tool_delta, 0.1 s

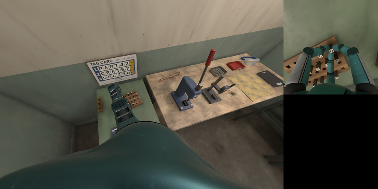R -178 815 372, -9 99 -8, -87 -4 50, 11, tips 0 -14 152, 13 7 152, -11 7 152. Base. Camera 858, 0 84 54, 100 0 0

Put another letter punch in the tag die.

R500501495500500500489t500507497i492495496m509494494
